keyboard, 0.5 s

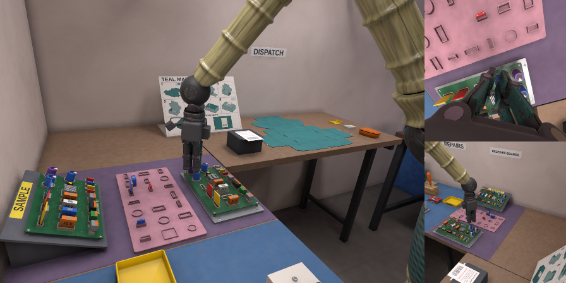R -39 372 740, 0 100 0, 19 0 98, 10. Base. Camera 448, 2 37 93, 100 -6 0

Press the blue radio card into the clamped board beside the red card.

> a64 s24 e20
